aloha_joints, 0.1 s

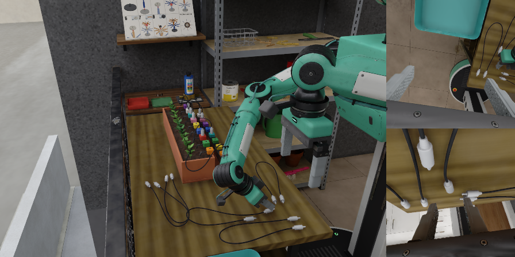R joints 75 -11 -104 44 120 -102 48, 508 114 871, -69 -10 -71, 14 -99 0, 40. L joints 120 58 -106 96 -74 98 -144, 580 382 1200, 0 0 -100, 0 -100 0, 110. Torso joints 684. Base. Camera 902 882 1569, -17 -88 -45, -98 20 -2
[2.101, 1.016, -1.858, 1.668, -1.285, 1.711, -2.509, 1.00, 1.305, -0.193, -1.808, 0.776, 2.090, -1.781, 0.839, 0.36, 0.684, 0.000, 0.000, 0.000]

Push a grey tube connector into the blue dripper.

[2.101, 1.016, -1.858, 1.668, -1.285, 1.711, -2.509, 1.00, 1.294, -0.194, -1.810, 0.771, 2.082, -1.776, 0.834, 0.23, 0.684, 0.000, 0.000, 0.000]
